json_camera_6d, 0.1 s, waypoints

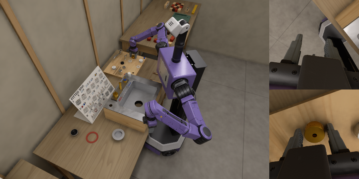R -16 -375 2010, 0 65 76, 86 39 -33, 56. L 94 237 1111, 0 65 76, -20 -74 64, 51. Base. Camera 1323, 0 -65 -76
{"right": {"position": [-0.016, -0.375, 2.010], "rotation": [0.512, -0.651, 0.561, 0.859, 0.388, -0.334], "gripper": 0.056}, "left": {"position": [0.094, 0.237, 1.111], "rotation": [-0.980, 0.148, -0.132, -0.198, -0.742, 0.640], "gripper": 0.051}, "base": [0.000, 0.000, 0.000]}

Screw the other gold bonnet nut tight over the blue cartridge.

{"right": {"position": [-0.016, -0.376, 2.010], "rotation": [0.515, -0.651, 0.558, 0.857, 0.393, -0.332], "gripper": 0.016}, "left": {"position": [0.094, 0.237, 1.112], "rotation": [-0.980, 0.150, -0.130, -0.198, -0.742, 0.640], "gripper": 0.051}, "base": [0.000, 0.000, 0.001]}
